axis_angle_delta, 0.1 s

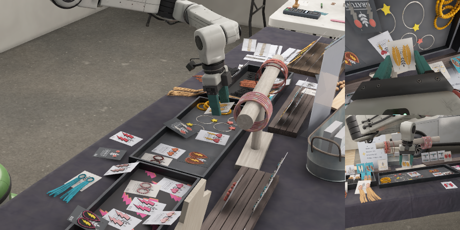R 747 -348 93, 23 -9 -97, 74 67 11, 60. Camera -21 -1802 823, 35 84 -43, 93 -36 6

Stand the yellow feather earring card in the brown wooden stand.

position: -3.2 -4.7 0.1; rotation: -0.88 -0.48 -0.08 6.4; gripper: 5.8
